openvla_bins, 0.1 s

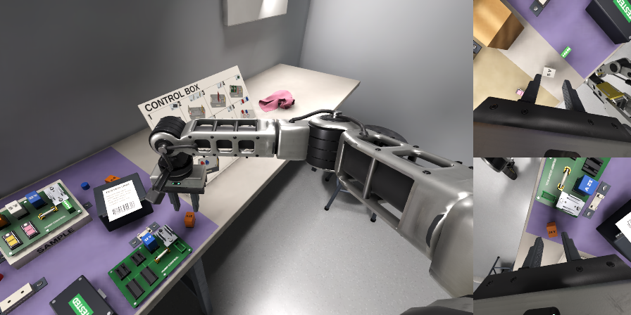R -125 120 539, 0 77 64, -100 -4 4, 37. L -433 350 264, 3 62 79, 99 9 -11, 43. Base. Head -24 40. Camera 1343, 0 -77 -64

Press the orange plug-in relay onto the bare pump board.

128 133 132 128 129 128 85 128 128 128 128 128 128 99 128 128 128 128 128
